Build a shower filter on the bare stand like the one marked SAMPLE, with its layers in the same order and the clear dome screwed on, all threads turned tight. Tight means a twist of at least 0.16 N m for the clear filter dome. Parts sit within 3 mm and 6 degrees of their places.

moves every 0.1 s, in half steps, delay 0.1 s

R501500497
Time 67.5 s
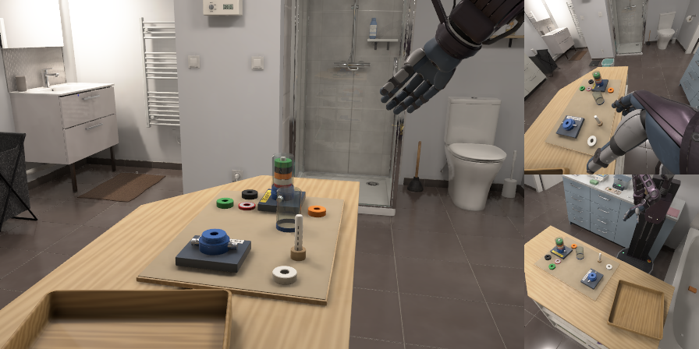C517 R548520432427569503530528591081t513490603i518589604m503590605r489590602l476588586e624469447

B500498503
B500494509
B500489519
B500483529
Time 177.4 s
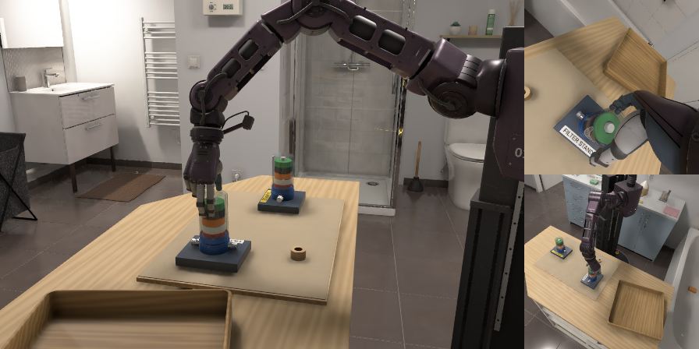C517 R475577469501594534497534406073t512497604i520582605m506582605r492534556l482533550e524487482

R506500500502398499500
R507498502501392502500
R507498502501392502500
R508498503500390500500
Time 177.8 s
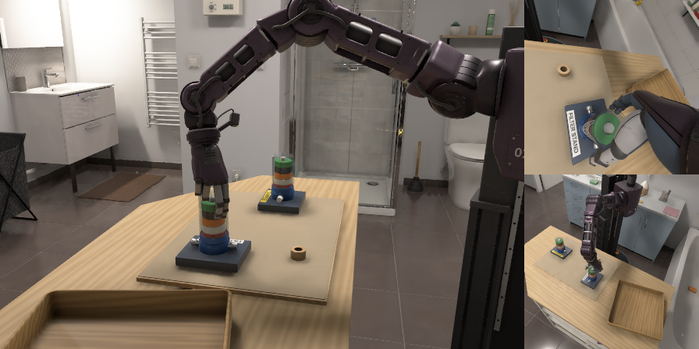C517 R475577469477594526562535429073t512497604i520582605m506582605r492534556l482533550e522491484

R506498504500390500500
R504498505500392500500
R502498506500392500500e496504489
R502500506500392500500
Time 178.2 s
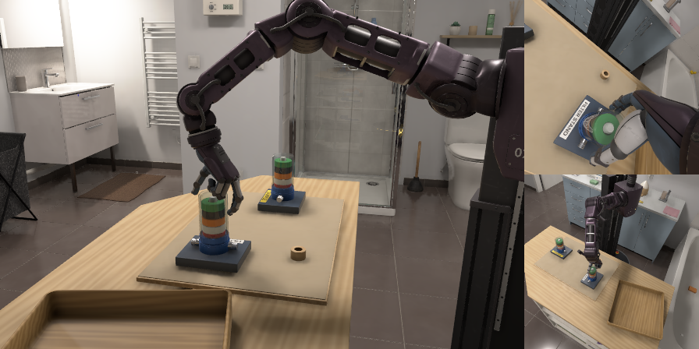C517 R475577469466594502594534494073t512497604i520582605m506582605r492534556l482533550e521493483

R503500503500392500500
R501498502500392500500
R499498503500392500500
R499498503500392500500
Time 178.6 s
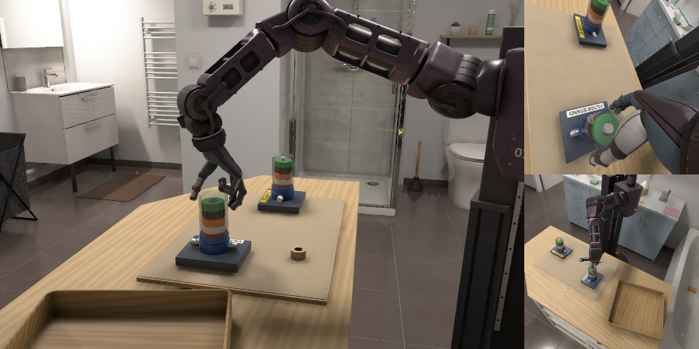C517 R475577469472594480577534554073t512497604i520582605m506582605r492534556l482533550e522491483

R499498503501392502500
R498498501501392502500
R498500501500390500500
R496500501500390500500e510494526
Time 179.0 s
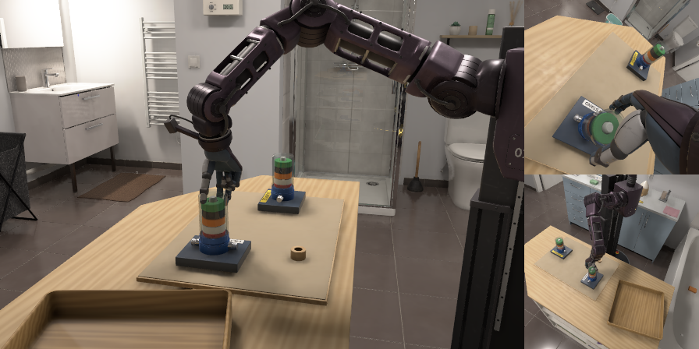C517 R475577469497594466508534594073t512497604i520582605m506582605r492534556l482533550e524489488

R496498500500392500500
R497498497500392500500
R499498496500392500500
R499500496500392500500
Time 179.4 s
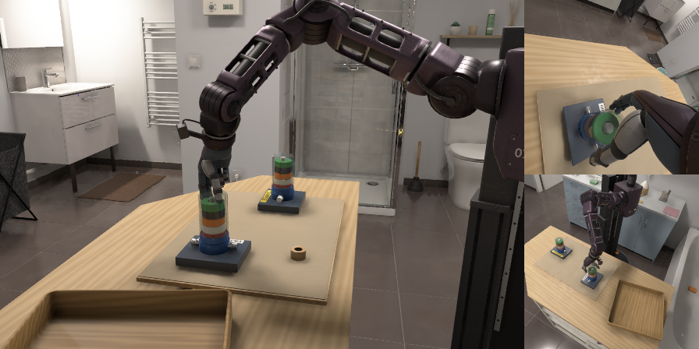C517 R474577469522594473441535573073t512497604i520582605m506582605r492534556l482533550e526489495

R500498496500402500500
R500500496500424500500
R503498497501452502500
R501498497501478502500
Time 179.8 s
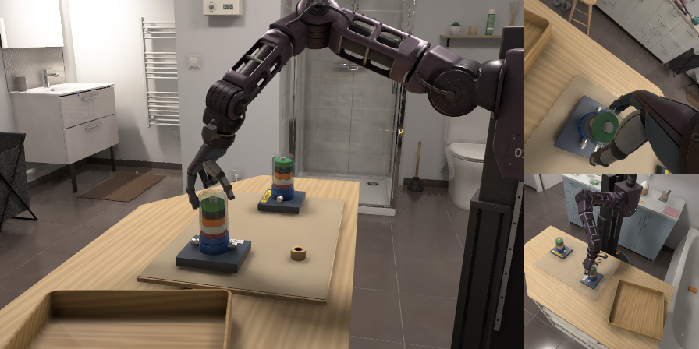C517 R474577469533594488412535533073t512497604i520582605m506582605r492534556l482533550e528491501

R502498499500494500500
R502500499
hold
hold
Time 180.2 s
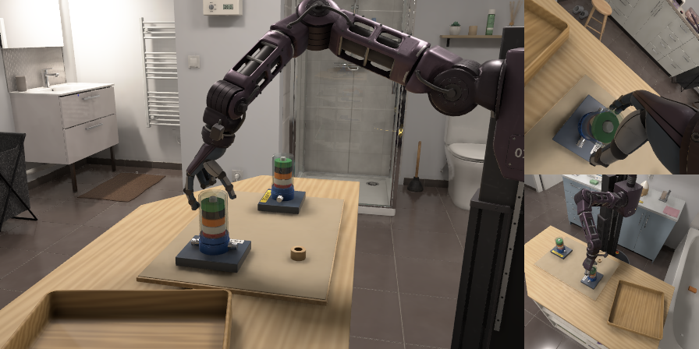C517 R474577469533594490410535528073t512497604i520582605m506582605r492534556l482533550e528492502

hold
R503498497
hold
R503498497
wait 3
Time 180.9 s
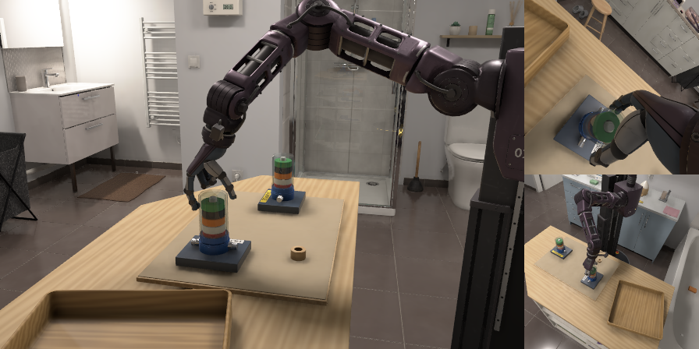C517 R475577469533594490410535528073t512497604i520582605m506582605r492534556l482533550e528491502

Rt500507500i500495500m500495500
hold
Rt500506500i500496500m500495500
Rt500506500i500495500m500495500
Rt500502500i500501500m500495500
R502500499500504500500t500507500i500498500m500498500
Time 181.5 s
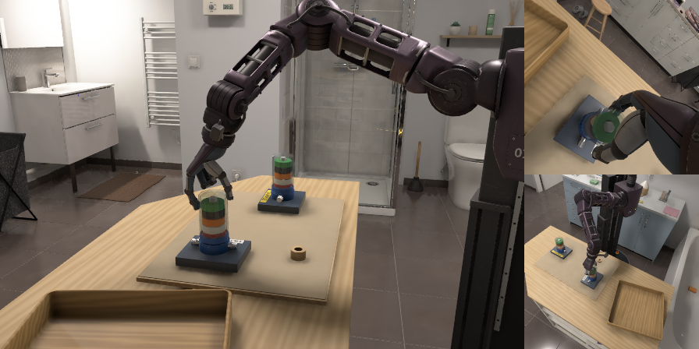C517 R474577469533594490410535528062t512503604i520578605m506577605r492534556l482533550e528491502

R502500499500520500500t501515500i499493501m500494500r500500498l500500498
R503498501500542500500t501524498i499488500m499490499e494490479
R503498503500570500500t502524497i499488500m499489498r500500497l501500498
R503500503500592500500t502524497i499487500m499488498l501501498
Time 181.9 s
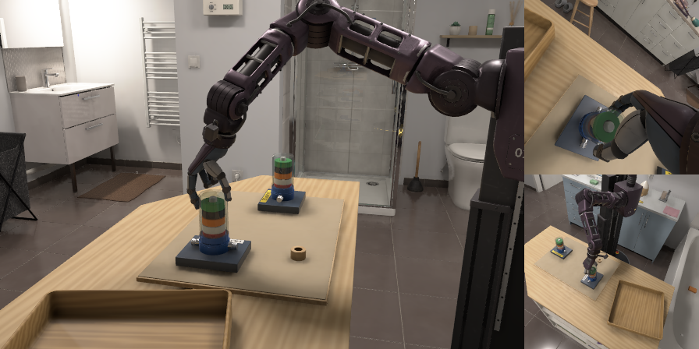C517 R475577469528594481422534552058t512506604i520576605m505577605r492534553l482533548e527489498

R504500505500602500500r500500498
R506500504500604500500m500488499r500500498l500500498
R505500502499604498500r500500498l500500498
R507500502499604498500e487506466
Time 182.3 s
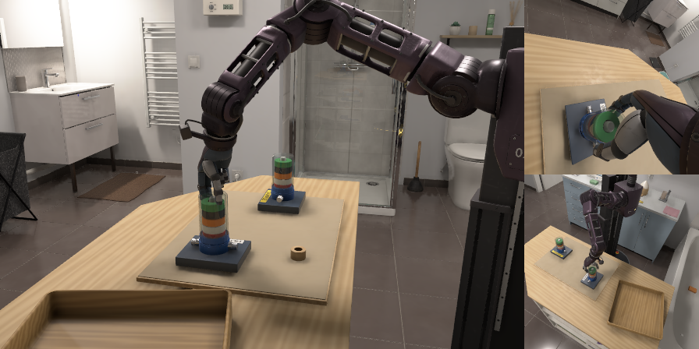C517 R474577469505594466484534593058t512506604i520576605m505576605r492534551l482534545e525489491

R507500502499606498500i499488500r500500498l500500498
R509500501500604500500
R508500499498604501500r500500498l500501498
R508500499498604501500
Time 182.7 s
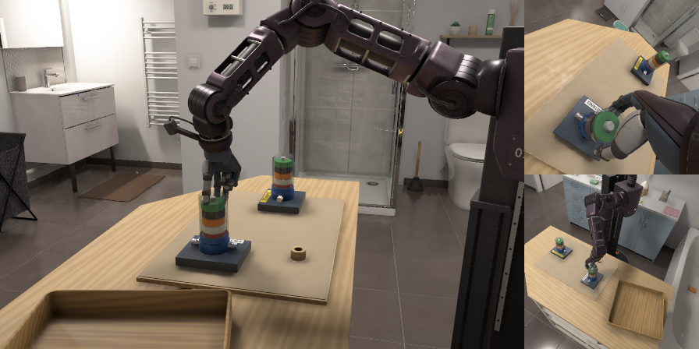C517 R474577469484594470544534583058t513506604i520576605m505576605r492534549l482534544e523490485

R508500499497604499500
R507500497497604499500t501524497m500489499r499501499
R507500497498606501500
R507498495498606501500
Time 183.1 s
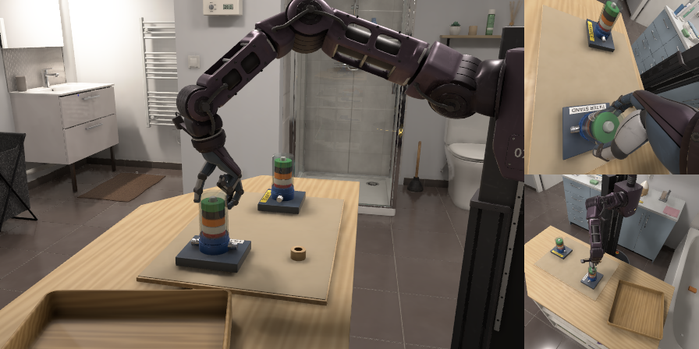C517 R474577469467594492591534524058t513506604i520576605m506576605r491535548l482535543e521493483

R507498495498604501500e497504497
R505500496500602500500e499502498
R505498496501584502500
R505498496499562503500
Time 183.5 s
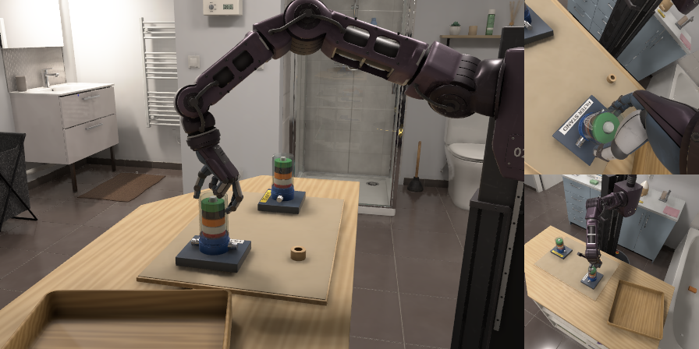C517 R475577469469594513587534464058t512505604i520576606m506576605r491535548l482535543e521493482

R505498496499534503500
hold
hold
hold
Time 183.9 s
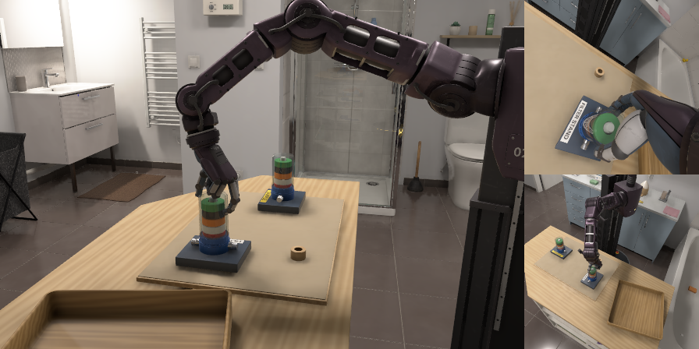C517 R475577469470594516583534455058t511505604i520575606m506576605r491535548l482535543e521493483

R503498497499512503500t504525497r500501499
R503498497501526502500
R503498497501534502500
R503498497501534502500
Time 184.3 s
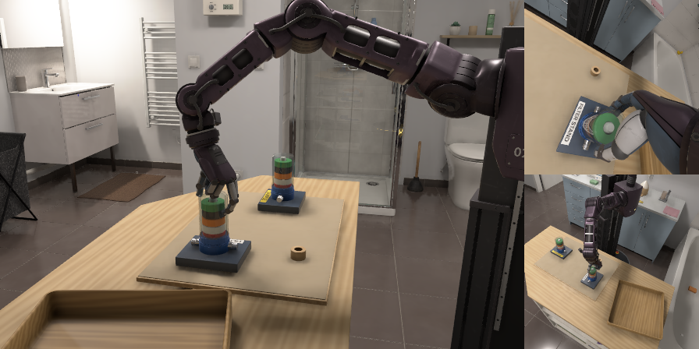C517 R475577469473594521576534444058t510505604i521575606m506576605r491535547l482535543e521493483

R503498497499534503500t506525497i498489500r500501500
R500498496499534503500
R500498496499534503500t508525497
R500498496501534502500
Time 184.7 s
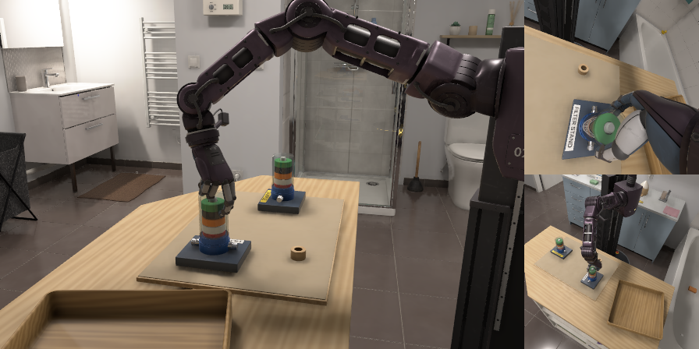C517 R475577469479594526560534428058t509506604i521575606m507576605r491536547l482535543e522492484

R500498496501526502500t509525497i497489500m498489499
R500498496501518502500
R502498499500498500500t511525497m498488499
hold
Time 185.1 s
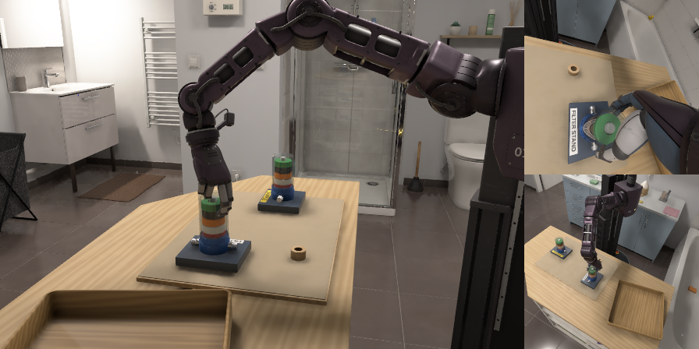C517 R475577469483594529553533422057t509506604i521575606m507576605r491536547l482535543e522492484

R501500497
hold
Rt511525497m498488499
Rt510521498i498491500m498490499
Rt504509500i499496500m499496500
Rt500499500i500501500m500501500
Rt500497500i500503500m500503500
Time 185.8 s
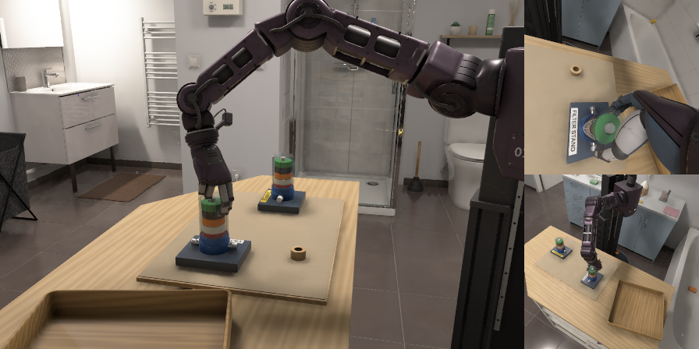C517 R475577469482594528555533423061t510503604i521576606m506577605r491536547l482535543e521492484

Rt500496500i500505500m500505500
R502498499t502492500i499508500m500507500r500498502l500500502
Ri499504500m500503500r500498503l500499502
Rt502496500r500498506l500498505
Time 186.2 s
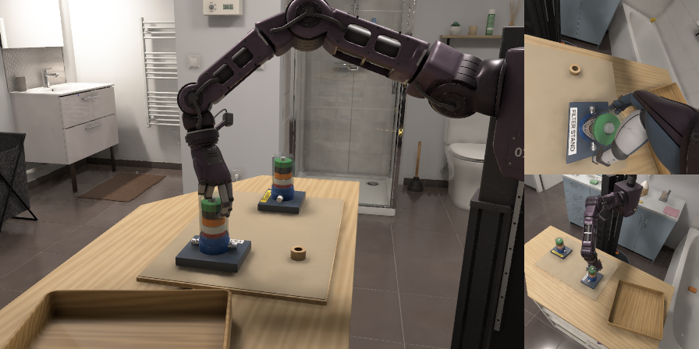C517 R475577469482594528554534423075t511496604i520583606m506583605r492534549l482534544e522492484

R502490499t501495500i500504500m499504500l500499503
R502470499t501496500
R504450500500498500500r500500502l500500501
R511438500500492500500r500500502l500500501
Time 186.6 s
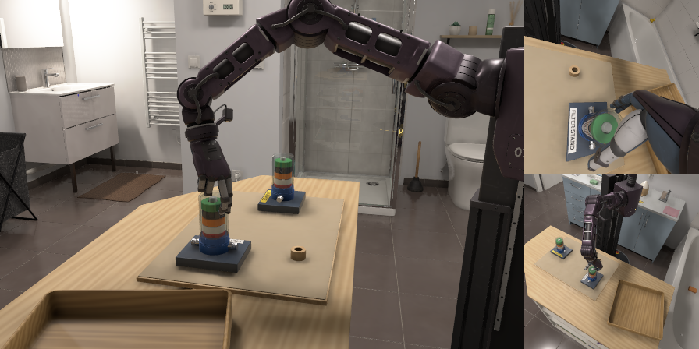C517 R475572469482594528554533423081t512491604i520587605m505587605r492534553l482533547e523489484

R517440500500484500500
R522456500500474500500l501500501
R523470500500466500500r500500501l501500502
R526480501502462499500
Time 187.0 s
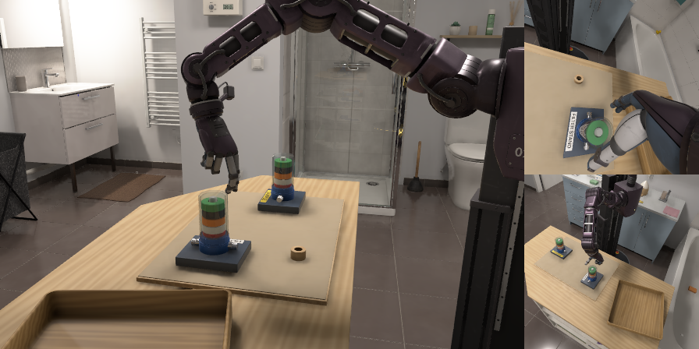C517 R479562469476594524569533435081t512491604i520587605m505587605r492534555l482533549e527482485

R528480500502462499500
R528480500500462500500
R526482501500466500500
R522484500500470500500
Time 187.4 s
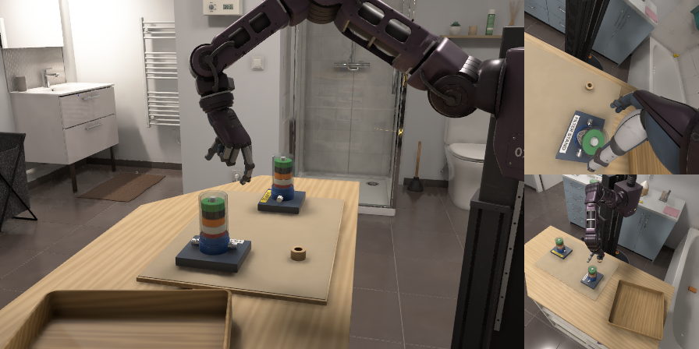C517 R484558469471594517583534455081t512491604i520587605m505587605r492534556l482533550e530478487

R519486499500476500500
R515490501500480500500
R513492499500486500500
hold
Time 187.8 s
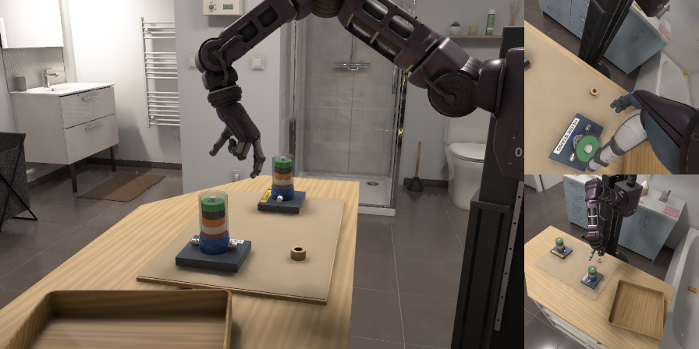C517 R486557469469594513588534466081t512491604i520587605m505587605r492534556l482533550e532475488

R504498499500498500500
hold
hold
hold
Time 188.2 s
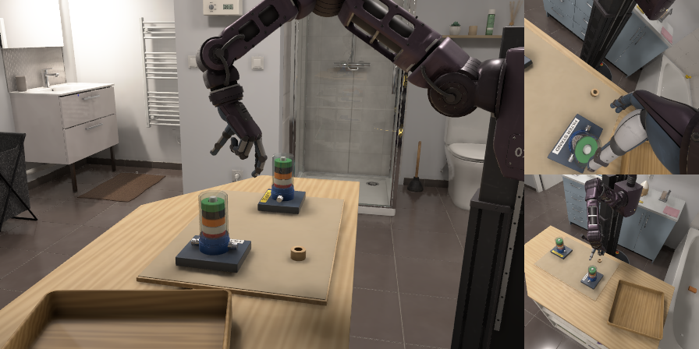C517 R486557469469594513588534467081t512491604i520587605m505587605r492534556l482533550e532475488

hold
hold
hold
hold
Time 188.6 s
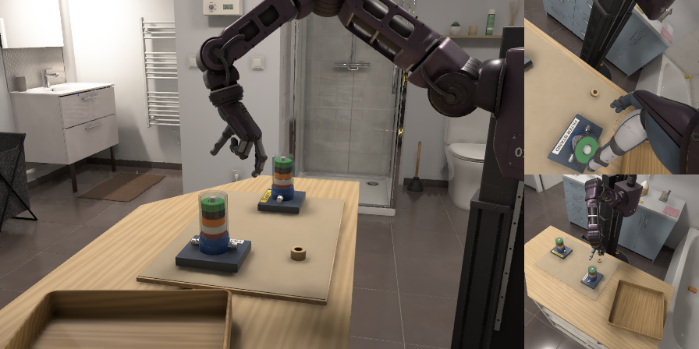C517 R486557469469594513588534466081t512491604i520587605m505587605r492534556l482533550e532475488

done
